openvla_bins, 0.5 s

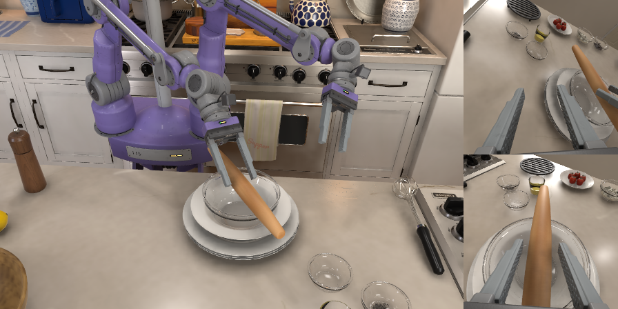R 18 50 868, 34 90 -28, -90 23 -37, 52. L 233 -27 910, -22 92 -33, -87 -34 -36, 48. Camera 661, 1 -83 -56

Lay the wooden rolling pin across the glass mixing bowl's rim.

108 55 132 127 128 128 211 128 128 128 128 128 128 153
